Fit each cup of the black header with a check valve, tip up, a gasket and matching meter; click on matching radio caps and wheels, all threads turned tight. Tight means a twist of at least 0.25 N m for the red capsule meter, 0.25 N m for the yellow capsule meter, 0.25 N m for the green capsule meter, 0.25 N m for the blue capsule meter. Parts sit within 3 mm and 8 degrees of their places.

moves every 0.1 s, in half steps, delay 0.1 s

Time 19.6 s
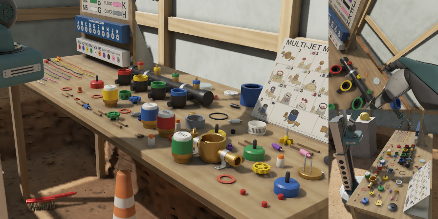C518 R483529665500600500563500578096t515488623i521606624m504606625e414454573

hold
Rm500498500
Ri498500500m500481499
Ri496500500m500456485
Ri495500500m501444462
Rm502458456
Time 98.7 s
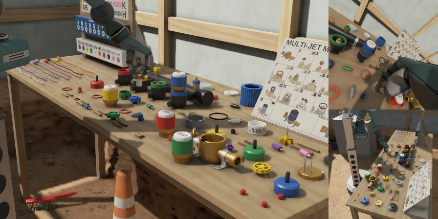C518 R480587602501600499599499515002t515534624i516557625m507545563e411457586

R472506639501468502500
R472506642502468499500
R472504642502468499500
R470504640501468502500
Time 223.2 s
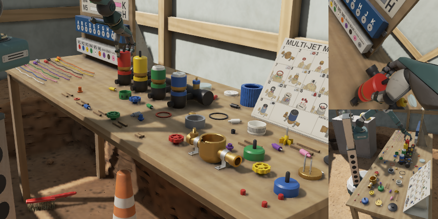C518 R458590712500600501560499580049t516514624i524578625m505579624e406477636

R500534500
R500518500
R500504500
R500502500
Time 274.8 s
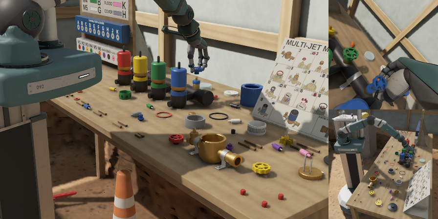C518 R532591645500600500565500576038t515520625i524572625m506572625e467494563

hold
R498504501
R497512500
R497520500
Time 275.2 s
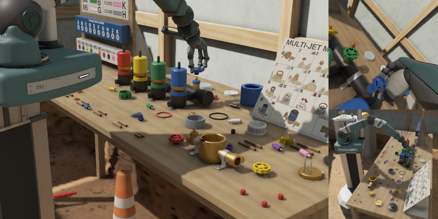C518 R532592645500600500565500576038t515520625i524572625m506572625e467494563

R498524497
R499522498
R499514498
hold
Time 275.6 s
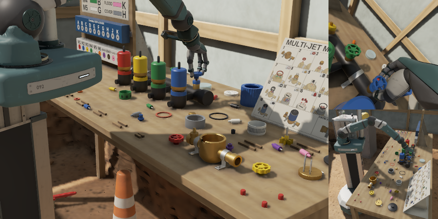C518 R532596645500600500565500576038t515520625i524573625m506572625e468496564

R497502500
hold
hold
R499498498t500512498i499494499m500494498
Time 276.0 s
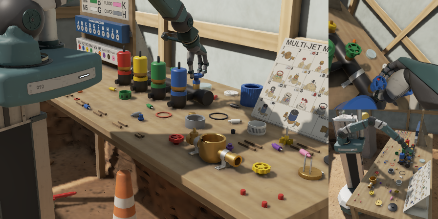C518 R532597645500600500565500576038t515520625i524573625m506572626e468497564

R499494498t500504500i500498500m500498500
R497484500t500499500i500501500m500501500
R498474501t500497500i500503500m500503500
R498478501t500495500i500505500m500505500
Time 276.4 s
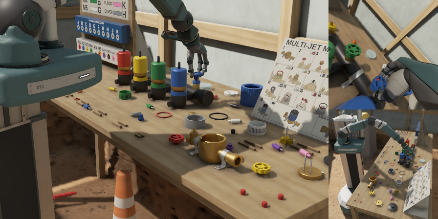C518 R532595645500600500565500576041t514518625i524574626m506574626e468496564

R500490500t501496500i500505500m500505500
Rt501498500i500502500
Rm500501500
Rt500507500i500495500m500494500
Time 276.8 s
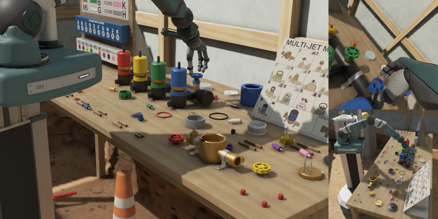C518 R532593645500600500565500576049t515515625i524579626m506579626e467495563

Rt500506500i500495500
Rt500506500i500495500m500494500
Rt500505500i500495500m500494500
Rt500505500i500495500m500494500
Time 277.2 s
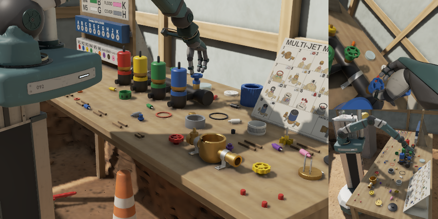C518 R532593645500600500565500576037t515521625i524573626m506572626e467495563

Rt500505500i500494500m500494500
Rt500505500i500494500m500494500
Rt500505500i500494500m500494500
Rt500506500i500494500m500494500
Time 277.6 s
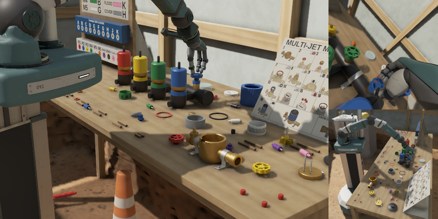C518 R532593645500600500565500576024t515526625i524566626m506565626e467495563

Rt500506500i500494500m500494500
Rt500506500i500494500m500494500
Rt500506499i500494499m500494499
Rt500506499i500494499m500494499
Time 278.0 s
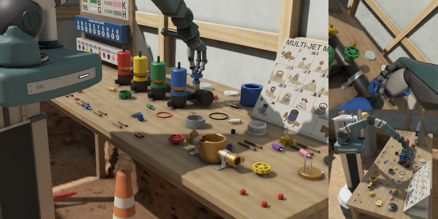C518 R532593645500600500565500576012t516533625i524560626m506559626e467495563

Rt500505500i500495500m500494500
Ri500496500
Rt499504500i500496500m500497500
Ri500498500m500499499
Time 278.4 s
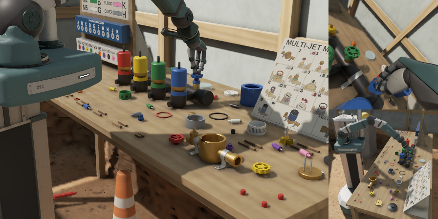C518 R532593645500600500565500576000t516539625i524553625m506551626e467495563

R500510500t500505498i499498499m500497498
R500520500t501509497i499496499m500496498
R499522498t501513495i498494498m500494497
R499526498t501506498i500497499m500496499
